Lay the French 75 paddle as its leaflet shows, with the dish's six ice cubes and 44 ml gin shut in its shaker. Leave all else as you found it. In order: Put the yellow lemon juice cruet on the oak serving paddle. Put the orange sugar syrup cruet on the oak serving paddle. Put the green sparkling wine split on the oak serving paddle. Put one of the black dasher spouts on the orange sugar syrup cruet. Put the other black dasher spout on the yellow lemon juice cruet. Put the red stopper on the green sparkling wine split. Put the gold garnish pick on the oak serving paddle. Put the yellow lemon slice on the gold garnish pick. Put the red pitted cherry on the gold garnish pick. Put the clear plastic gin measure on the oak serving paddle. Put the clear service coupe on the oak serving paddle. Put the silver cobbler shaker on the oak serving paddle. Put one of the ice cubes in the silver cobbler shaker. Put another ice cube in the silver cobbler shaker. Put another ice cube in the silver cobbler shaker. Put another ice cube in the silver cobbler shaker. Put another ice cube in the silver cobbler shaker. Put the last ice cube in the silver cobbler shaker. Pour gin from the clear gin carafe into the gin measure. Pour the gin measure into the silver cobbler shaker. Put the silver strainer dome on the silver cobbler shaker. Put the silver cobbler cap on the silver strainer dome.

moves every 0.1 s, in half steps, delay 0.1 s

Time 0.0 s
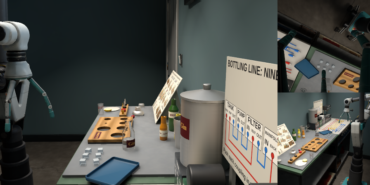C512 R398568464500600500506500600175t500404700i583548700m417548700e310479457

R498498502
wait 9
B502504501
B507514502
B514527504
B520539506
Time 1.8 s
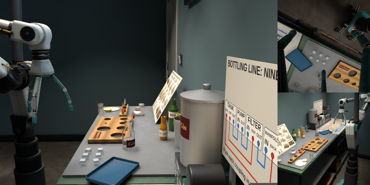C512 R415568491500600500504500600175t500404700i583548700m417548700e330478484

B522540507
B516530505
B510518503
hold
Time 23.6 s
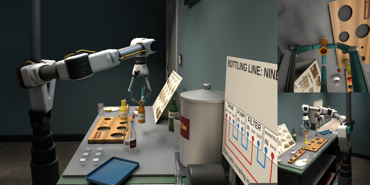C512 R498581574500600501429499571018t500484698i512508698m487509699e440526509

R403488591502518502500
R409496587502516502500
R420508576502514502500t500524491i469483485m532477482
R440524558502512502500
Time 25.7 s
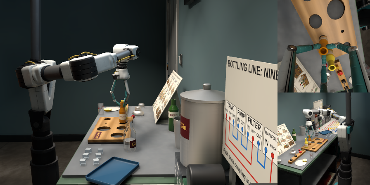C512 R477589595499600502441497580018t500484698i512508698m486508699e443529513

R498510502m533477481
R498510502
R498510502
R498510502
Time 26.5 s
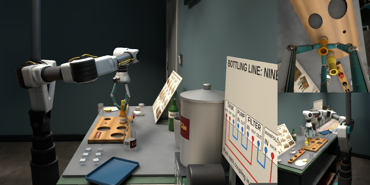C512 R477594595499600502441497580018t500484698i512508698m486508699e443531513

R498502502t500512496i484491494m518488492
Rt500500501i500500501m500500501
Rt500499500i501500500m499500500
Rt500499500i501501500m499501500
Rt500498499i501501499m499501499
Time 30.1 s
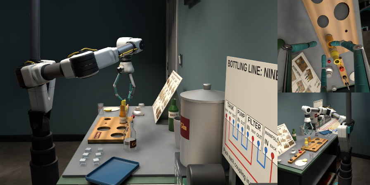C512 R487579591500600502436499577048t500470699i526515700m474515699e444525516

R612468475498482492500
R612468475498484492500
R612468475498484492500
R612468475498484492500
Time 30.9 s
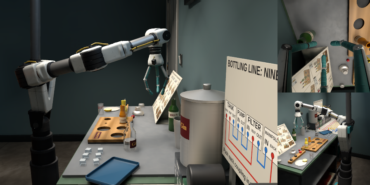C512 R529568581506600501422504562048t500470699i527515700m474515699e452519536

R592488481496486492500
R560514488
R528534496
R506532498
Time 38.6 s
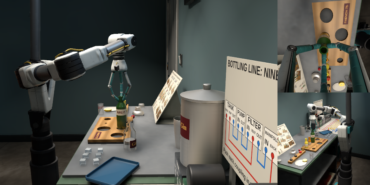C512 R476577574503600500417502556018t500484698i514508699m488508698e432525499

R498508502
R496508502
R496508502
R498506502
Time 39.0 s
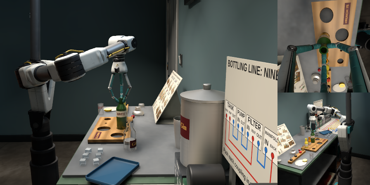C512 R476579574503600500417502556018t500484698i514508699m488508698e432527499

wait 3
R498500502t500515495i479486490m519488492
Rt500499500i500500501m500500501
Ri501500500m499500500
Rt500499500i501501500m499501500
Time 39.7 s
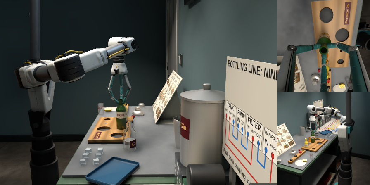C512 R476580574503600500417502556022t500482699i516509700m486509699e432527499

Rt500499499i501501499m499501499
Rt500498500i501501500m498501500
Rt500492501i507504500m492504500
Ri507503500
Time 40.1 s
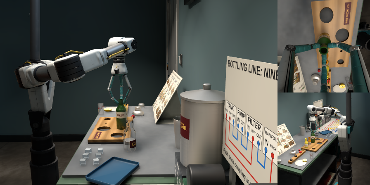C512 R476580574503600500417502556029t500479699i518511699m483511699e432527499

Ri505502500
Ri501500500m498500500
R498482504
R498456504
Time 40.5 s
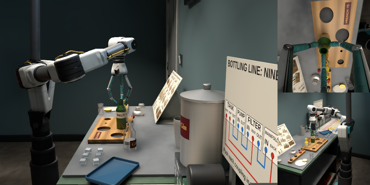C512 R476580574503600500417502556040t500474699i523513699m478513699e432527499

R498436504e496468504
R496432502e492460504
R496446502e492466502
Re494484498
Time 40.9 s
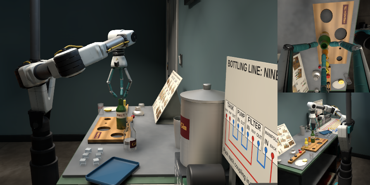C512 R476569574503600500417502556039t500474699i523513699m478513699e432520500

hold
hold
hold
B500504500
B500515500
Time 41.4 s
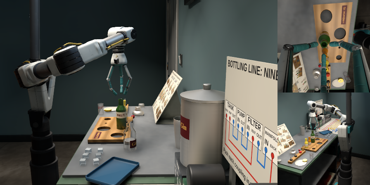C512 R476568574503600500417502556039t500474699i523513699m478513699e432520501

R498496506 B500531500
B500545500
B500554500
B500557500
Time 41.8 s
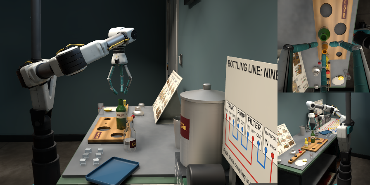C512 R476568588503600501417502556039t500474699i523513699m478513699e434519520

B500553500
B500544500
B499530500
B499514500
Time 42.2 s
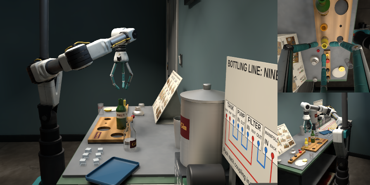C512 R477567613503600499417503555039t500474699i523513699m478513699e432519538

hold
hold
hold
hold
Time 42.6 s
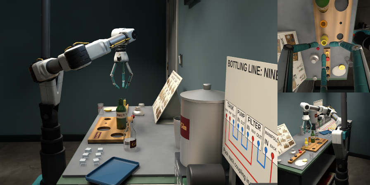C512 R477568611503600500417502556039t500474699i523513699m478513699e431520537

hold
hold
hold
hold
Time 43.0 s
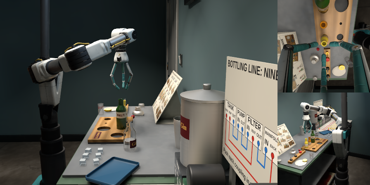C512 R476568612503600500417502556039t500474699i523513699m478513699e432519539

hold
R496510528500502500500t500498500i501501500m498501500 B500500500
R496524560500504500500t500495500i504503500m495503500
R495538592500506502500
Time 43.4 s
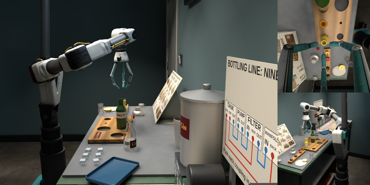C512 R476569615503600500417502556042t500472699i523514699m476514699e435520541

R495546610500508502500
R493550616500510500500i501500500
R493550618500510500500
R493550616500510500500
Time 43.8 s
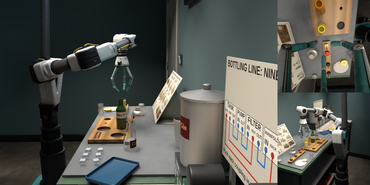C512 R476577633502600500420502560050t500469699i527516699m473516699e445521555

R493550616502508502500
R493550616502508500500e541514588
R493550616502508500500e537516590
R493548616502510500500e533516594
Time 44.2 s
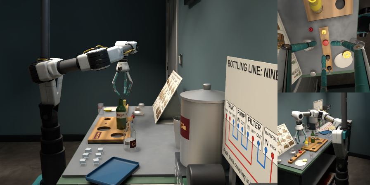C512 R475587654501600500424501565050t500469699i527516699m473516699e453523572

R493548610502508500500
R495540594502508500500
R496532572
R496518544500504500500
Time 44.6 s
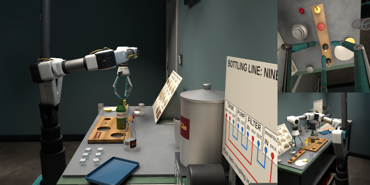C512 R475595672500600500427500568050t500469699i527516699m473516699e457526587

hold
hold
hold
hold
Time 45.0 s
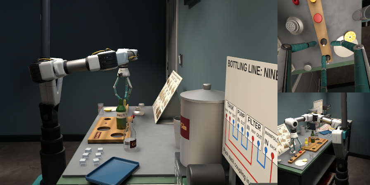C512 R474597676500600500428500569050t500469699i527516699m473516699e458527589

hold
R498518502t500505500i496497500m503498500
R496540502
R496556502t500505500i496498500m503498500
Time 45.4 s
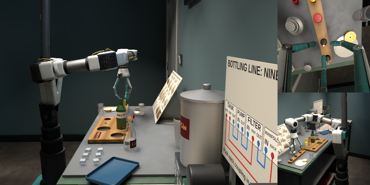C512 R474600676500600500428500569043t500473699i524513699m475515699e458529589

R498558502i498499500m503498500
R496556502t500502500i496498499
R496552502t500508498i489494497m510494498
R496534502t500501500i499500500m501500500
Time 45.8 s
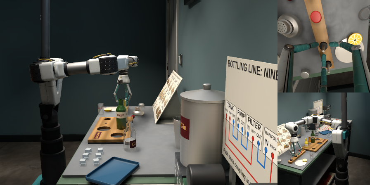C512 R474610676500600500428500569032t500478699i518510698m479512699e459534589

R498516502t500498501i503502501m499501501
Rt500495502i506503502
Rt500501501i499499501m501499501
Rt500505500i496498500m503498500
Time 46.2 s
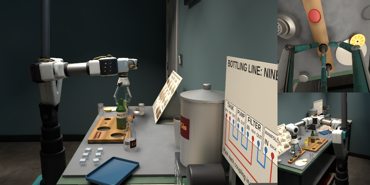C512 R474612676500600500428500569034t500477700i521512700m480512699e459535589

Ri495497500m504498500
Rt500506500i499500500m504498500
Rt500501500m504498500
Rm499500500
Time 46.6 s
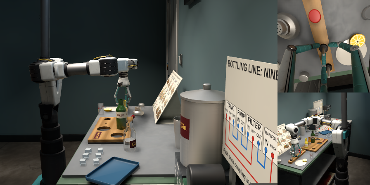C512 R474612676500600500428500569028t500481700i519512700m483510700e459535589

R498502502t500510497i487491495m511493496
Rt500520493i475484490m522486491
Rt500527489i465479483m531481485
Rt500525490m530482486
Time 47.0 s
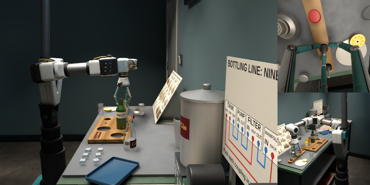C512 R474612676500600500428500569023t500484698i518512700m486509698e459535589

hold
Rt500522492i466478483
Rt500521493m526481487
hold
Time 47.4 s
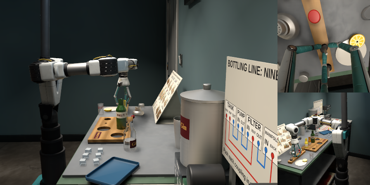C512 R474612676500600500428500569020t500486697i517511700m489509697e459535589

R500496502
R500472502
R502446498
R500426484500498500500t500523491i475483488m524482488
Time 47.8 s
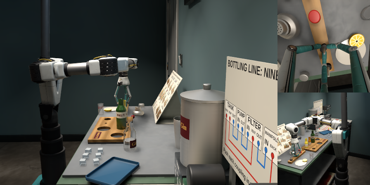C512 R474608676500600500428500569016t500485698i512508697m489508697e458533589

R500422462500496500500
R502428432502494500500
R503434406502492502500
R505440390500490502500i476482488m523481488
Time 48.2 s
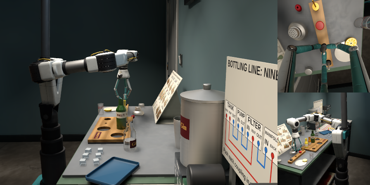C512 R475596666500600501426499567016t500485698i512509697m489508697e456527578

R505440384500490502500
R505442384500490502500
R505442384500490502500
R505442384498490502500
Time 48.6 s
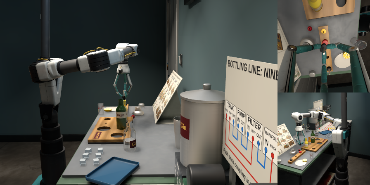C512 R476585644499600502421498562016t500485698i512508697m489508697e448525560

R505444386498490502500i477481489m523480488
R505452384498490502500e444490418
R505466386500490502500e442494422
R503490412e454508438
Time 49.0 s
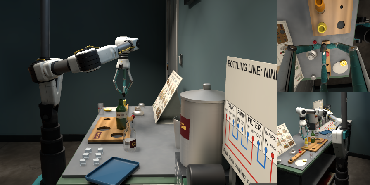C512 R477577623498600502418497557016t500484698i512508697m489507697e438523545

R500512444498496500500e470518458
R500520476498498500500m522480488e488514482
hold
hold
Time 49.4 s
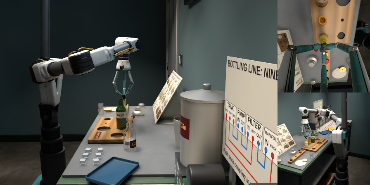C512 R477579615498600502417497555016t500484698i512508697m489507697e435524540

hold
Ri478481489m521479488
hold
hold
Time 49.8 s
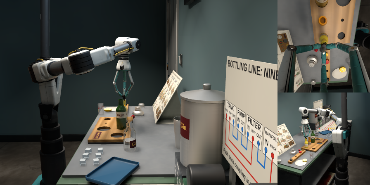C512 R477579615498600501417497555016t500484698i512507697m489506697e435524540

R494498502
R492500502
R490504502i479481489
R490506502
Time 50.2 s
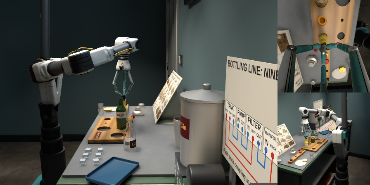C512 R477580615498600501417497555016t500484698i512507697m489506697e434525539

R492510502
R494510502
R496510502i480481490m521480488
R498510502
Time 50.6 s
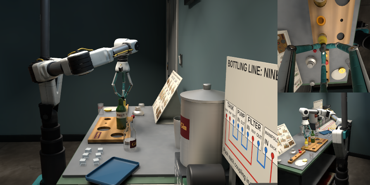C512 R476582615498600501417497555016t500484698i512507697m489506697e434526539

R498510502
R498512502
R498512502
R498512502i480481490m520479488
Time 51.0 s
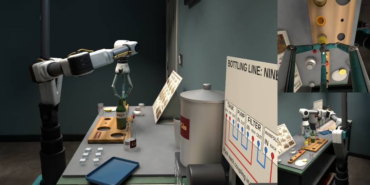C512 R476584615498600501417497555016t500483698i513507698m489506697e434527539

R498510502
R498512502
R498516502
R498518502
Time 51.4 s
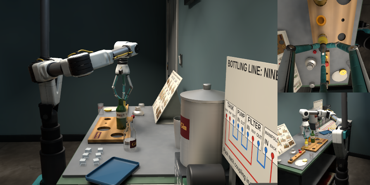C512 R476585615498600502417498555019t500481698i514506698m487505697e434527538

R498522502
R498526502i480482490m521479488
R498530502i471485487m528486487
R500498502
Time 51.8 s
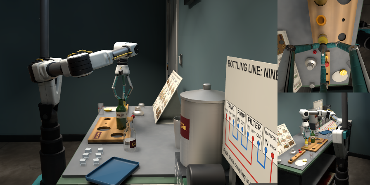C512 R476586615499600501417498556020t500481698i514507697m487506697e434528538

hold
R498498502
hold
hold
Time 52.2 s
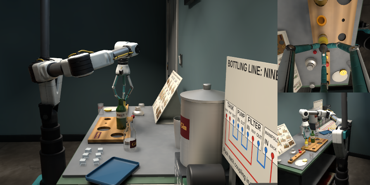C512 R476585615498600501417498555021t500481698i514509698m487508698e434528539

hold
R498498502
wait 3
Rt500521493i476485489m523485489
Rt500508498i491494497m509494497
Rt500499500i501500500m499500500
Rt500499500i501501500m499501500
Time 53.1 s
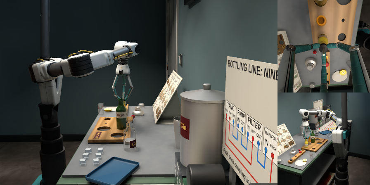C512 R476585615498600501417497555025t500479698i516510698m485509698e434528539

Rt500499500i501501500m499501500
Rt500499500i501501500m499501500
Rt500495500i505503500m495503500
Rt500493500i506503500m493503500
Rt500495501i505502501m494503501
Rt500499501i503501501
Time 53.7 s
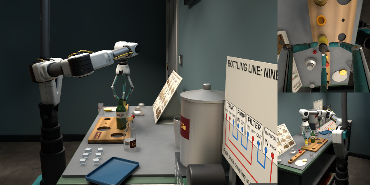C512 R476585615498600501417497555039t500472699i522513699m478513699e434528539

R498494502m498501501
R496470502
R496438504
R496412518
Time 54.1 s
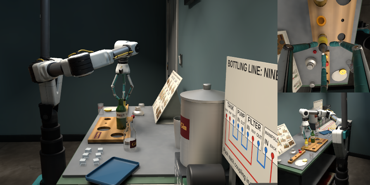C512 R476581615498600502417497555041t500473700i523513699m477514699e434526539

R496406536t500498500i502501500m498501500
R496438572t500496500i504502500m496502500
R495478604t500496500
R495514626
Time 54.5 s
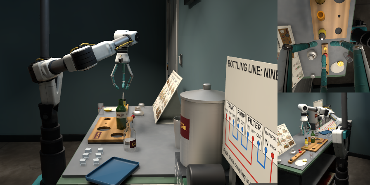C512 R476569625498600501417497555048t500469700i527515699m473515700e440520548

R495528634498500498500
R493532634e549498594
R493532634e543498596
R493530634
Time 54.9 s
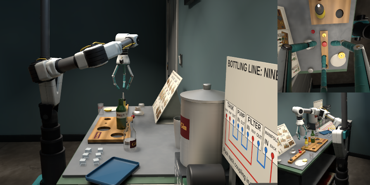C512 R475575649498600500417498555050t500469700i527515699m473516700e450519566

R493530632
R493532632500500498500
R493532632
R495532634502500496500
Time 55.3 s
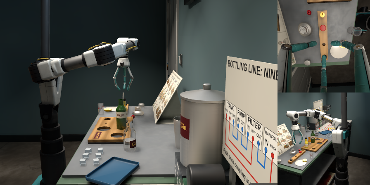C512 R474581673498600500417499555050t500469700i527515699m473516700e456519587

R495534630
R495542612
R493552586500500498500
R496560552
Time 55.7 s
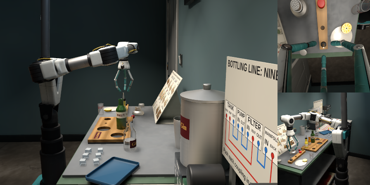C512 R474588693499600500417499555050t500469700i527515699m473516700e458522606

R498560526
R498544508
hold
R496504502
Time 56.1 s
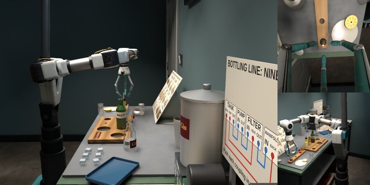C512 R474597696500600500417500555050t500469700i527515699m473516700e458527609

hold
hold
R498518502t500502500i498499500m502499500
R500540502t500505500i496498500m504497500
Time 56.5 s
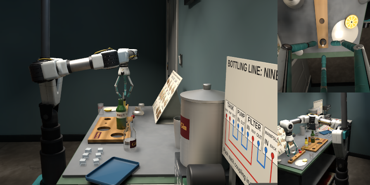C512 R474598696500600500417500555049t500469700i527515699m473516700e458527609

R500556502t500505500i496498500m504497500
R500558502t500501500i499500500m501499500
R498556502t500507498i491495498m509495498
R498550502t500502500i498499500m502499500
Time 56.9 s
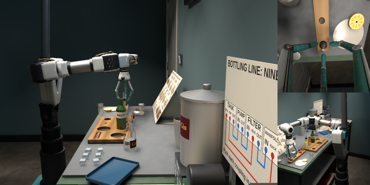C512 R474608696500600500417500555038t500475699i522513699m478512699e459532609

R498534502t500505499i494496498m507497498
Rt500498501i503502501m497502501
hold
R498500502t500500501i500500501m500500501
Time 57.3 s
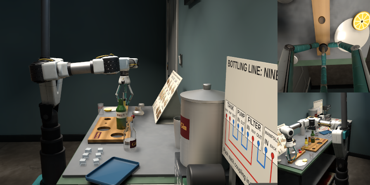C512 R474612696500600500417500555032t500477699i520511699m481511699e459535609

Rt500503501i497498501m503498501
Rt500504501
Rt500505500i496498500m504498500
Rt500506500i496497500m504498500
